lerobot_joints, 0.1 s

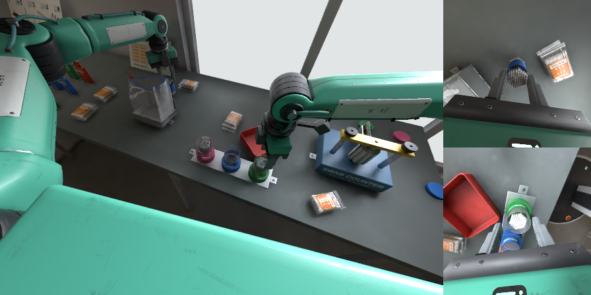R joints 99 27 -98 124 -86 83 -8, 421 -43 117, 1 -1 -100, -97 -25 -1, 55. L joints 100 40 -113 59 105 -80 59, 745 415 90, -1 0 -100, 69 -73 -1, 38. Torso joints 578. Base. Camera 128 19 539, 56 14 -81, 24 -97 0
{"right_j1.pos": 99.0, "right_j2.pos": 26.6, "right_j3.pos": -97.6, "right_j4.pos": 123.6, "right_j5.pos": -86.0, "right_j6.pos": 83.0, "right_j7.pos": -8.1, "right_grip.pos": 50, "left_j1.pos": 99.6, "left_j2.pos": 40.1, "left_j3.pos": -113.0, "left_j4.pos": 58.8, "left_j5.pos": 104.9, "left_j6.pos": -79.9, "left_j7.pos": 59.3, "left_grip.pos": 34, "t1.pos": 578.4, "forward.pos": 0.0, "left.pos": 0.0, "turn_left.pos": 0.0}

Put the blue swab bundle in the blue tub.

{"right_j1.pos": 101.3, "right_j2.pos": 32.0, "right_j3.pos": -96.0, "right_j4.pos": 123.2, "right_j5.pos": -82.7, "right_j6.pos": 85.1, "right_j7.pos": -13.9, "right_grip.pos": 50, "left_j1.pos": 103.5, "left_j2.pos": 39.3, "left_j3.pos": -114.5, "left_j4.pos": 63.1, "left_j5.pos": 106.4, "left_j6.pos": -81.2, "left_j7.pos": 63.7, "left_grip.pos": 32, "t1.pos": 577.9, "forward.pos": 0.0, "left.pos": 0.0, "turn_left.pos": 0.0}
